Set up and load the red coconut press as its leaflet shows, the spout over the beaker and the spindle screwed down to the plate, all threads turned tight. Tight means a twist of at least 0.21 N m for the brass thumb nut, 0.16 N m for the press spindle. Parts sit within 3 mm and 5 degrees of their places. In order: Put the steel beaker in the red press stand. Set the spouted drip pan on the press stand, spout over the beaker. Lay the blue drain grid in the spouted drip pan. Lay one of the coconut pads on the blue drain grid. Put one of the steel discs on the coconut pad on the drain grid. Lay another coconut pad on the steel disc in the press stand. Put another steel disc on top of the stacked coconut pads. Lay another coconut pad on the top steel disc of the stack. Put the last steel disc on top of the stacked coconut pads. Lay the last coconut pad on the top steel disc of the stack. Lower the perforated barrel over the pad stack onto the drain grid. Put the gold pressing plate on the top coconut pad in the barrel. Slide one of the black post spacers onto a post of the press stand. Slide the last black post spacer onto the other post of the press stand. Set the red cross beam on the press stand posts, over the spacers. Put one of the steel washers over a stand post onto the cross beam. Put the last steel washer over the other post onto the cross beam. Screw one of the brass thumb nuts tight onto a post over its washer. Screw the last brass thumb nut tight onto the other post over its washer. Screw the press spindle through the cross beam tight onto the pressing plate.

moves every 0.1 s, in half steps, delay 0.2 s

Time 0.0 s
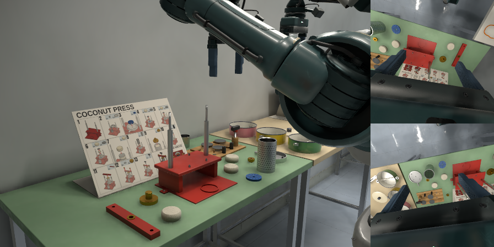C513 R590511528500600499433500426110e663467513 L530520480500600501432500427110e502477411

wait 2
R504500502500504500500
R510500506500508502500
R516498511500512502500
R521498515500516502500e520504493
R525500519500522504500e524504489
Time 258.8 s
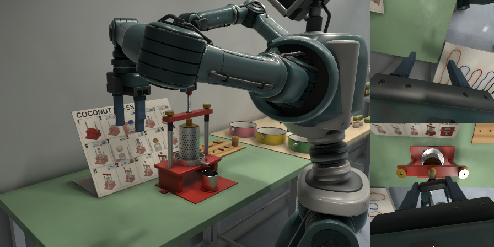C513 R504537524500600499561501579057e562471570 L467547438499600500570501429069e496503368

R502500496500614500500
R502500496500612500500e511466466
R500500498500612500500
R500500498500612500500
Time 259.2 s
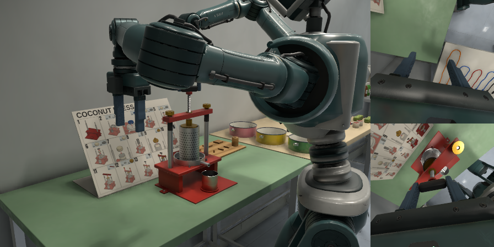C513 R504537524500600499600500508057e565465565 L467547438499600500570501429069e496503368

R500498498500604500500
R500498498500562500500
R500498498500522500500
hold
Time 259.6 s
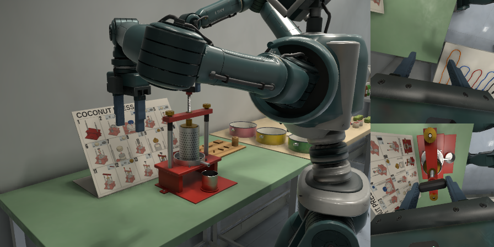C513 R504537524500600499578499438057e567458557 L467547438499600501570501429069e496503368

hold
R500498498500500500512
hold
hold
hold
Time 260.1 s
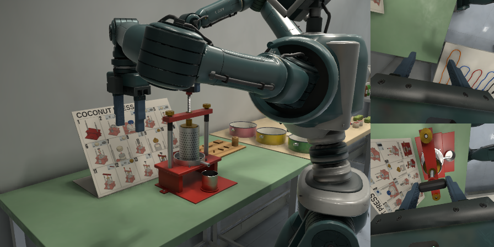C513 R504537524500600499575499434059e567458556 L467547438499600501570501429069e496503368

R500500502500488500503
R500502500500452500500
R500502500500414500500
R500502500500398500500
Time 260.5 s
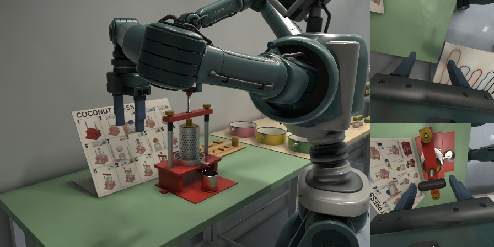C513 R504537523500600499578499437072e567458556 L467547438499600501570501429069e496503368

R500500500500394500500
R500500500500394500500e491526526
R500500500500394500500
R500500500500394500500
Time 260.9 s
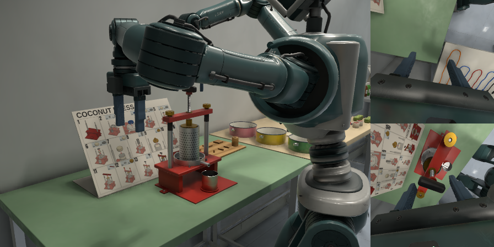C513 R504537523500600499600500501072e565464563 L467547438499600501570501429069e496503368

R500500500500394500500
R498500500500394500500
R498500498500396500500
R500502498500394500500e491522514
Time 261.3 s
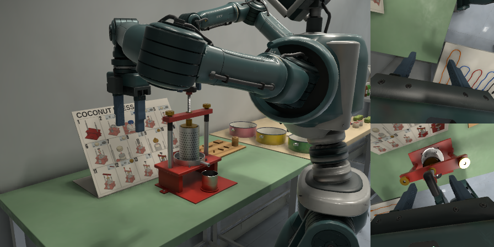C513 R504537524500600499570501572072e563470569 L467547438499600501570501429069e496503368

R500502500500394500500
R500500500500394502500
R500500500500394500500
R500500500500394500500
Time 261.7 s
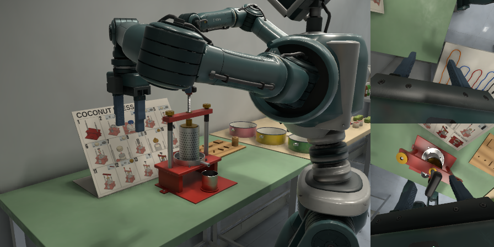C513 R504537523501600499499501600072e561476572 L467547438499600501570501429069e496503368

R500500500500394500500e494520508
R500500500500394500500
R500500498500394500500
R500500498500394500500
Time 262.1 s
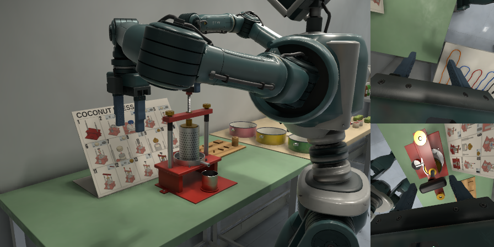C513 R504537524500600499429501570072e559481575 L467547438499600501570501429069e496503368

R500500500500394500491e494518506
R500500500500394500500
R500500500500394500482
R500502500500394500500
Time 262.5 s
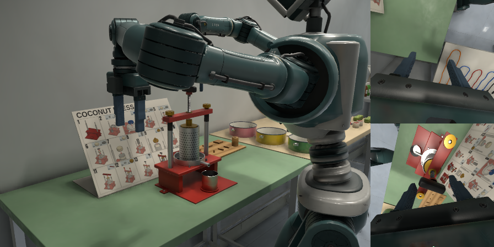C513 R504537523500600499400500499067e557486576 L467547438499600501570501429069e496503368

R500500500500404500500
R500500500500442500500e498506502
R500500500
R500500500500496500500
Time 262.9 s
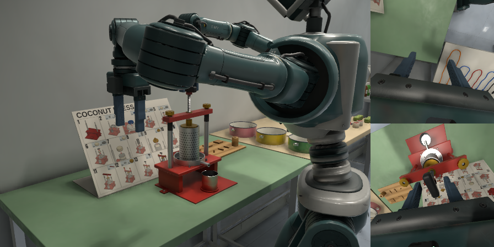C513 R504537523500600498428499431049e556491577 L467547438499600501570501429069e496503368

R500500500500500500460
hold
hold
hold
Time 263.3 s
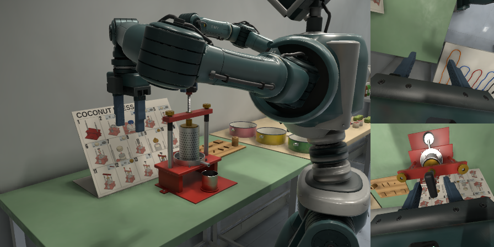C513 R504537523500600499435499424045e556491577 L467547438499600501570501429069e496503368

hold
hold
hold
hold
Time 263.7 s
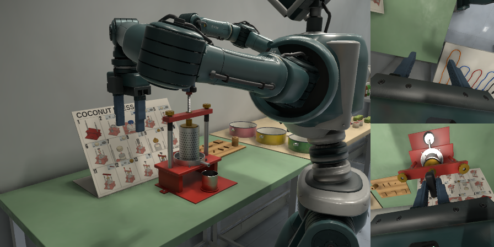C513 R504537524500600499435499424017e556491577 L467547438499600501570501429069e496503368

R498500498500510500500
R498500498500548500500
R498500498500586500500
R498500498500604500500e508478494
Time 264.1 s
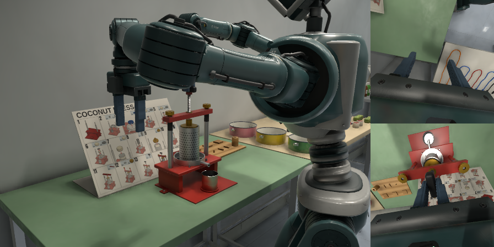C513 R504537524501600499430500429017e556491577 L467547438499600501570501429069e496503368

R500500498500608500500
R500500498500608500500
R500500498500606500500e506476492
R500500498500608500500
